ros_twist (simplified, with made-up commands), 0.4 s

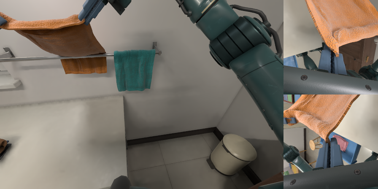R 497 81 1321, 2 74 -67, 36 -63 -69, 3. L 495 288 1315, 11 -58 -81, -27 -80 54, 3. Base. Camera 115 -13 1337, 79 -12 -60, -15 -99 0

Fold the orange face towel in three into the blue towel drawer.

right_twist: {linear: {x: -0.070, y: -0.015, z: 0.073}, angular: {x: 0.00, y: 0.10, z: 0.00}}
right_gripper: {position: 0.000}
left_twist: {linear: {x: -0.069, y: -0.015, z: 0.067}, angular: {x: 0.04, y: 0.10, z: 0.02}}
left_gripper: {position: 0.000}
cmd_vel: {linear: {x: 0.000, y: 0.000}, angular: {z: 0.000}}
